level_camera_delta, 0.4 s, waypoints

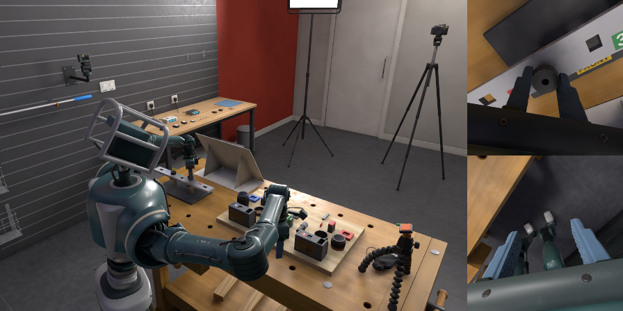R 134 744 914, 0 100 0, 23 0 -97, 64. L -243 854 1653, 0 100 0, -14 0 99, 31. Base. Camera 969, 0 40 92, 100 1 0

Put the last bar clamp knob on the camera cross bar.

R500500500 L500509500500501500470 B500500500
